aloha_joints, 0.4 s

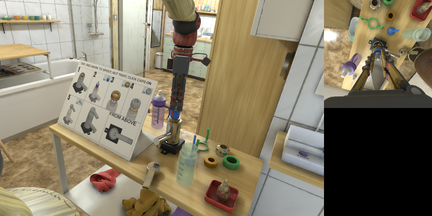R joints -25 16 27 81 0 55 -114, 584 265 193, 0 0 -100, -65 -76 0, 21. Torso joints 253. Camera 141 -274 503, 52 74 -43, 84 -54 8
[-0.444, 0.276, 0.479, 1.421, 0.001, 0.959, -1.989, 0.16, 0.253]

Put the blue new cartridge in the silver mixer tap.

[-0.446, 0.285, 0.492, 1.426, 0.001, 0.932, -1.986, 0.10, 0.253]
